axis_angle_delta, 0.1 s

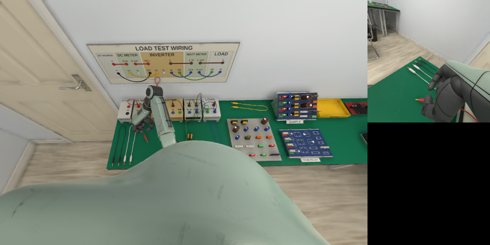R 392 338 105, -24 -20 -95, -51 86 -6, 4, tips 22 39 128, 24 73 131, 8 52 89, -14 49 80. Base. Head 15 61. Camera 93 17 902, 46 12 -88, 26 -97 0

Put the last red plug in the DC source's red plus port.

position: -0.4 0.9 -2.3; rotation: -0.18 0.64 0.74 2.8; gripper: 0.4; thumb: 0.0 0.0 0.0; index: 0.0 0.0 0.0; middle: 0.0 0.0 0.0; ring: 0.0 0.0 -0.1
base: 0.0 0.0 0.0
head: 0.1 0.0
